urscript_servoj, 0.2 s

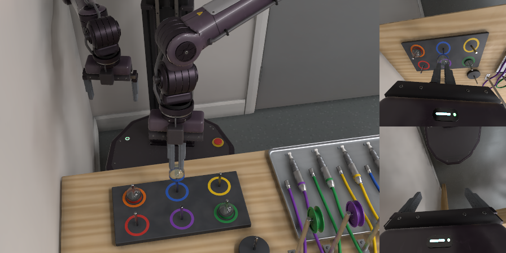R joints -24 10 -23 132 -3 -106 28, 283 -118 41, 0 0 -100, 0 100 0, 110. L joints 98 20 -111 86 -66 -6 156, 568 75 122, 26 0 -96, 0 100 0, 9. Torso joints 769. Camera 1213 136 947, -67 -3 -74, -5 100 0
servoj([-0.4275, 0.1782, -0.4038, 2.3065, -0.0566, -1.8459, 0.4934]) # right
rq_move(0) # right
servoj([1.7039, 0.3567, -1.9321, 1.5043, -1.1543, -0.1004, 2.7235]) # left
rq_move(235) # left
set_torso([0.769])

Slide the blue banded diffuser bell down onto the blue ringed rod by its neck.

servoj([-0.4274, 0.1792, -0.4046, 2.3066, -0.0569, -1.8456, 0.4950]) # right
servoj([1.6912, 0.3561, -1.9363, 1.5007, -1.1462, -0.1077, 2.7206]) # left
rq_move(239) # left
